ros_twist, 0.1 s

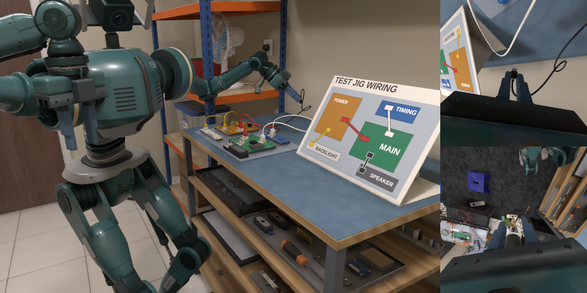R 315 -323 243, 0 0 -100, 0 100 0, 33. L 394 539 171, 70 22 -68, -30 95 0, 13. Base. Camera 858 -648 424, -54 77 -33, 82 57 -4

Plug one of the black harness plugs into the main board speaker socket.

right_twist: {linear: {x: 0.000, y: 0.000, z: 0.000}, angular: {x: 0.00, y: 0.00, z: 0.00}}
right_gripper: {position: 0.033}
left_twist: {linear: {x: 0.000, y: 0.000, z: 0.000}, angular: {x: 0.00, y: 0.00, z: 0.00}}
left_gripper: {position: 0.000}
cmd_vel: {linear: {x: 0.000, y: 0.000}, angular: {z: 0.00}}
